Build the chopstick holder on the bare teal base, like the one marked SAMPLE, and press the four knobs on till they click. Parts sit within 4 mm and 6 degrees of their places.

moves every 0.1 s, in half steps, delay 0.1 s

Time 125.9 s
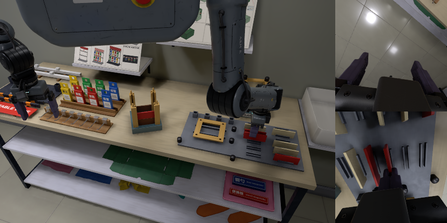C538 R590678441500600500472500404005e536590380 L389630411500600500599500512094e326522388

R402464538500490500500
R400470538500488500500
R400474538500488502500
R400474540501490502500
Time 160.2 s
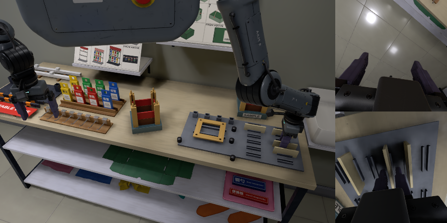C538 R622686431500600500471500404020e561587388 L388630411500600500599500512094e326522388

hold
hold
R500496500
R498472501
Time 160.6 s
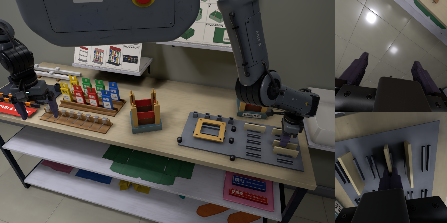C538 R622686431500600500471500404005e561587388 L388630411500600500599500512094e326522388

R491448504500496500500
R462448511500484500500
R433458521500472500500
R415470527498464501500e456508479
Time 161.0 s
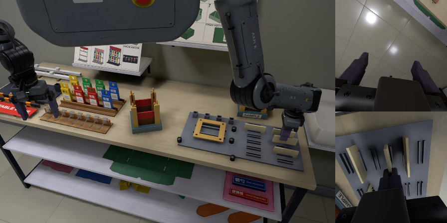C538 R617676433500600500479501402005e552589385 L389630411500600500599500512094e326522388

R412476530500462502500
R412478530500462502500
R410480530500462502500
R412482530500462500500
